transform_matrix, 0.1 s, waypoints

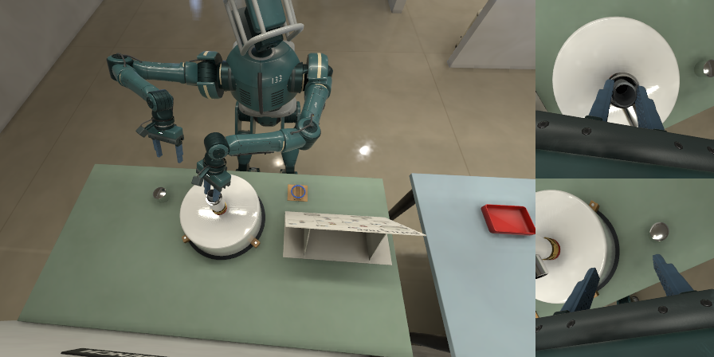R 407 -317 1006, 40 -10 -91, -24 -97 0, 76. L 542 -139 988, 30 -23 -93, -59 -81 1, 31. Base. Camera 881 102 1736, -48 -6 -87, -7 100 -3
right matrix: 0.882 -0.244 0.403 0.407 -0.223 -0.970 -0.100 -0.317 0.415 -0.002 -0.910 1.006; gripper: 0.076
left matrix: 0.751 -0.589 0.299 0.542 -0.542 -0.808 -0.230 -0.139 0.378 0.011 -0.926 0.988; gripper: 0.031
base: 0.000 0.000 0.000

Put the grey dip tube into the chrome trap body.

right matrix: 0.880 -0.253 0.401 0.408 -0.232 -0.968 -0.101 -0.317 0.414 -0.004 -0.910 1.006
left matrix: 0.755 -0.584 0.300 0.542 -0.537 -0.812 -0.229 -0.139 0.377 0.012 -0.926 0.981; gripper: 0.000
